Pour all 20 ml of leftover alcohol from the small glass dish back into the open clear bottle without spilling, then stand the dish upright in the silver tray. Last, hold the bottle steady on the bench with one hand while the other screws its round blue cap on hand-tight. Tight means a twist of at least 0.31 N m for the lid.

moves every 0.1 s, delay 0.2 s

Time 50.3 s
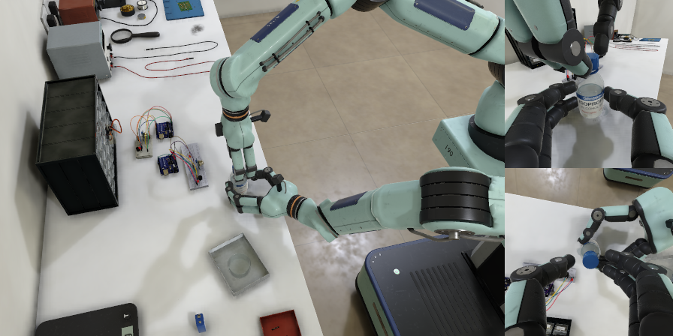C552 R486708422500600500533500406054t500463676i515540678m485538678e559611466 L487727420424526559561500579039t500534676i515472678m485472678e576636342

R500460500500490500500m500499500 L499494499
R500462500500491500500e505490501 L495488498
R500471500500493500500e502496503 L484486493500499500500
R501481499500495499500e500500502 L473488488500497500500
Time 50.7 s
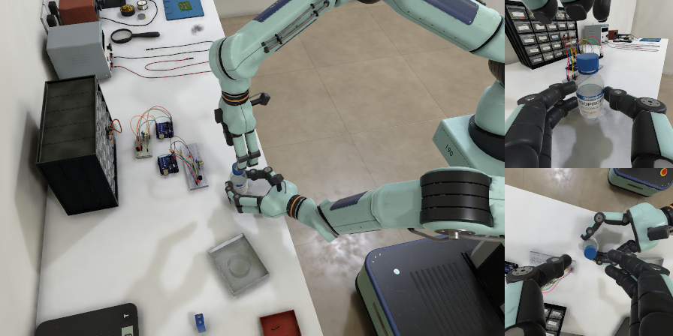C552 R486695422499600499544500410060t500458676i515541678m485541678e561606467 L487727420424526559561500579039t500534676i515472678m485472678e576636342

R500491500 L461493483500495500500
L455498481500494500500
L451500479500493500500
R500500500 L451500479500492500500e499528502
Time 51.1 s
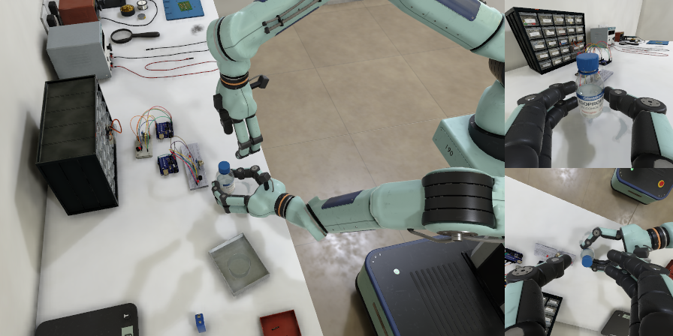C552 R486685422500600499551500414060t500458676i515541678m485541678e562604468 L476722415421526556558499582039t500534676i515472678m485472678e576636341

L455500481500493500500
L460500483500494500500
L467504486500495500500
L474510489500496500500
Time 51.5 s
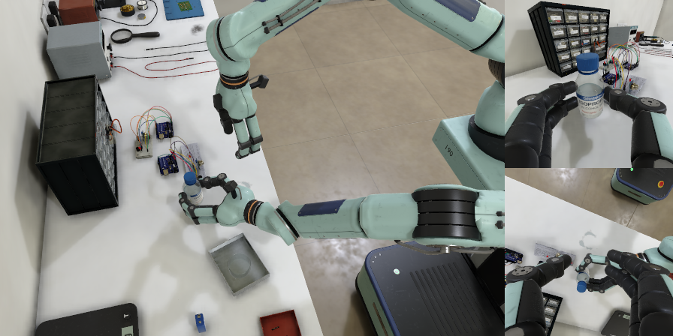C552 R486685422500600499551500414060t500458676i515541678m485541678e562605468 L456722407416526548550499587039t500534676i515472678m485472678e575648342

L483514492
L492513495
L497509498
hold
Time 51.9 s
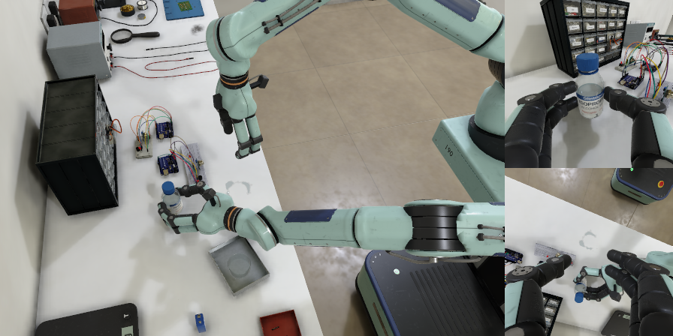C552 R486685422500600499551500414060t500458676i515541678m485541678e562605468 L444725402414527544545499589039t500534676i515472678m485472678e577663345

hold
Li500516495m500516495
Lt500491498i500508498m500508498
Lt500501500i500500501m500500501
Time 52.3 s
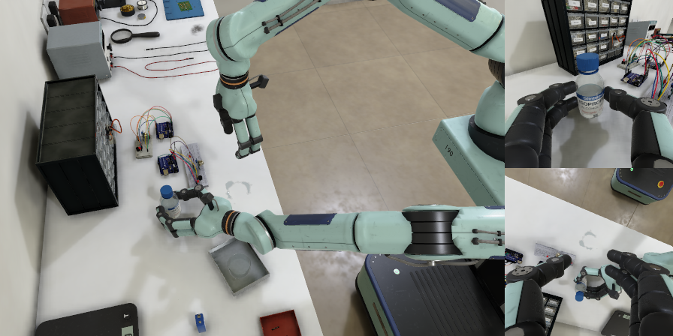C552 R486685422500600499551500414060t500458676i515541678m485541678e562605468 L443728401414526544545499589039t500534676i515472678m485472678e577667346

Li500499500m500499500
hold
Lt500500499i500499499m500499499
Lt500501500i500499500m500499500
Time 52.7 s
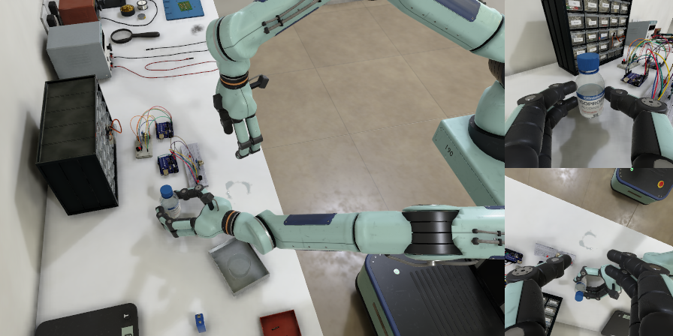C552 R486685422500600499551500414060t500458676i515541678m485541678e562605468 L443728401414526544545499589043t500536676i515470678m485471678e577667346

R500500500 Lt500505500i500494500m500494500
Lt500509500i500489500m500488500
Lt500512500i500486500m500486500
L501499499t500512500i500487500m500487500
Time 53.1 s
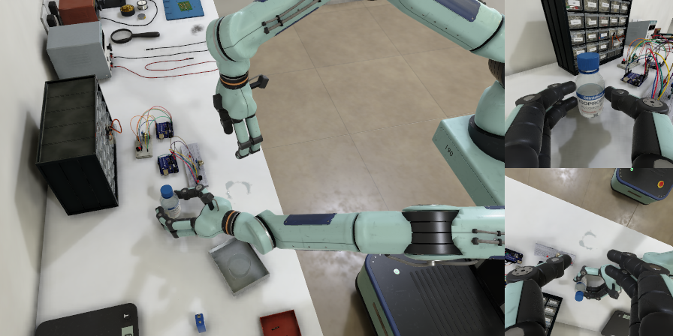C552 R486685422500600499551500414060t500458676i515541678m485541678e562605468 L443728401414526544545499589046t500538676i515468678m485469678e577667346

L506496497t500510500i500489500m500489500
L512494494t500505500m500493500
L518491490t500501500
L523490489
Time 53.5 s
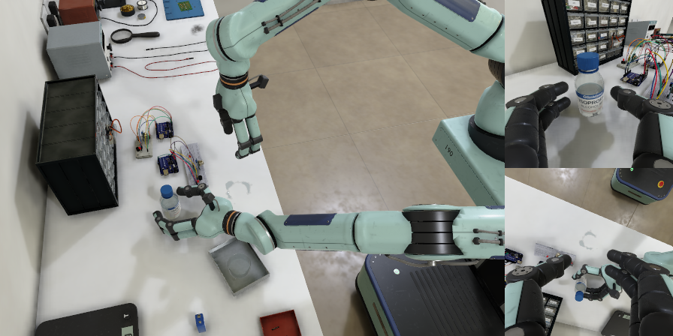C552 R486685422500600499551500414060t500458676i515541678m485541678e562605468 L444727401414526544545499589075t500551676i515454678m485453678e577665345

L524489487e497461478
L528488486
L531486484
L527488487
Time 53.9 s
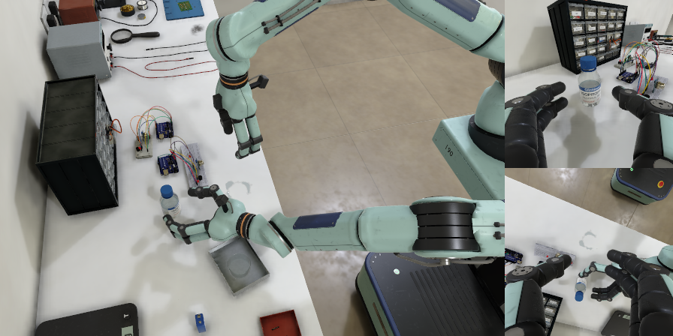C552 R486685422500600499551500414060t500458676i515541678m485541678e562605468 L453723396414526543545499589080t500552676i515450678m485450678e575648337

L519491492
L509496496
L503498499
hold
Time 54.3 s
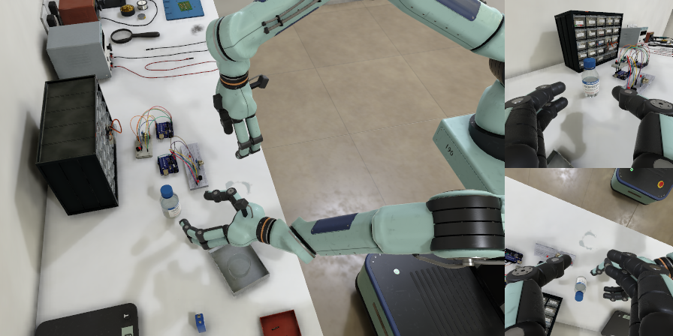C552 R486685422500600499551500414060t500458676i515541678m485541678e562604468 L464718391414526543545499589080t500552676i515450678m485450678e576634331

hold
hold
hold
hold
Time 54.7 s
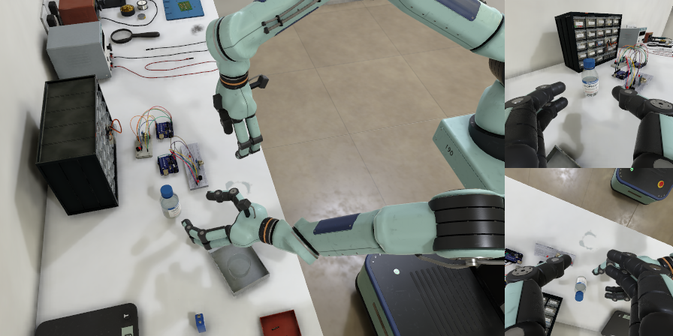C552 R486685422500600499551500414060t500458676i515541678m485541678e562604468 L465718390414526544545499589080t500552676i515450678m485450678e576634330

hold
hold
hold
hold
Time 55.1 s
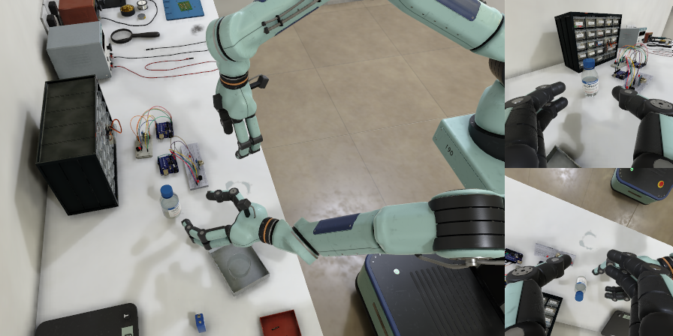C552 R486685422500600499551500414060t500458676i515541678m485541678e562604468 L465718390414526544545499589080t500552676i515450678m485450678e576634330

hold
hold
hold
hold
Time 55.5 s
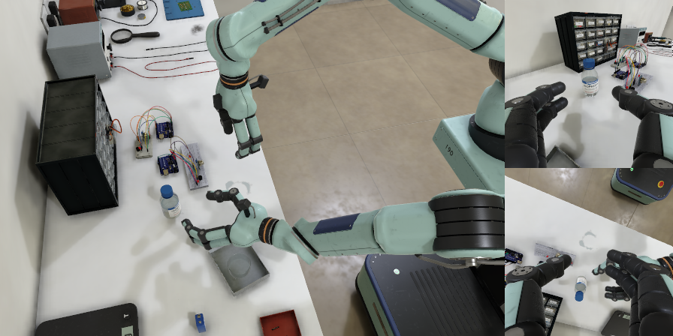C552 R486685422500600499551500414060t500458676i515541678m485541678e562604468 L465718390414526544545499589080t500552676i515450678m485450678e576634330

hold
hold
hold
hold
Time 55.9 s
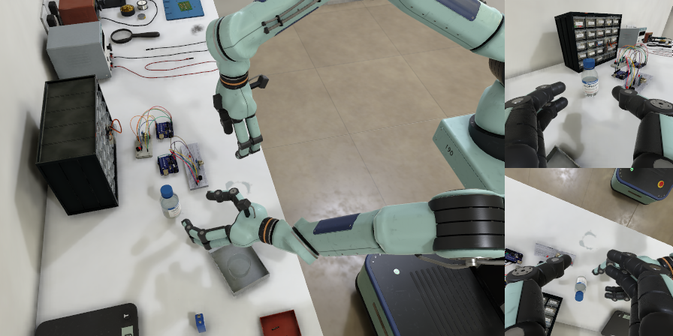C552 R486685422500600499551500414060t500458676i515541678m485541678e562604468 L465718391414526544545499589080t500552676i515450678m485450678e576634330

hold
hold
hold
hold
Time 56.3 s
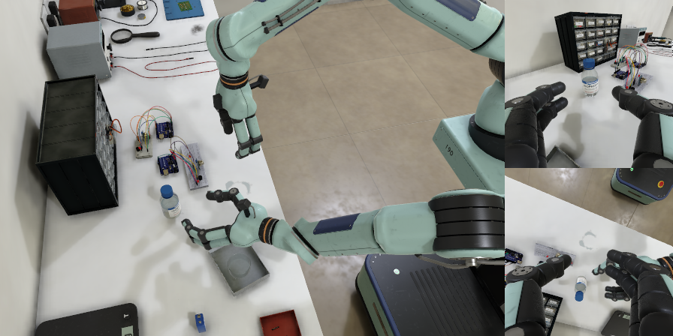C552 R486685422500600499551500414060t500458676i515541678m485541678e562604468 L465718391414526544545499589080t500552676i515450678m485450678e576634330

done
